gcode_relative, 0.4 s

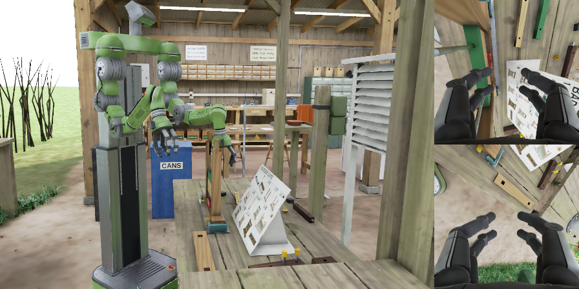R 512 -254 1077, 39 -10 -91, 90 -15 40, 36, tips 19 -26 146, 18 27 147, -18 27 147, -18 -27 147. L 543 109 964, 9 12 -99, 73 66 14, 48, tips 18 32 146, 18 -32 147, -18 -31 146, -18 32 146. Base. Camera 1521 -1257 1364, -59 79 -18, 80 60 1

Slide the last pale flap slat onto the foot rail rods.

T1 G91 G1 X-0.7 Y0.6 Z0.5 A0.0 B0.0 C0.0 S35.9
T2 G91 G1 X2.7 Y88.5 Z-29.5 A-5.1 B3.0 C-2.5 S47.2
